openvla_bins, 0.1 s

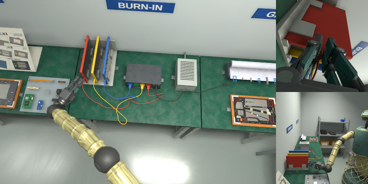R -357 -70 1314, 54 -80 28, -1 -34 -94, 11. Base. Camera 1306, 0 -34 -94

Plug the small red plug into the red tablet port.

128 128 128 128 128 128 51 128 128 128
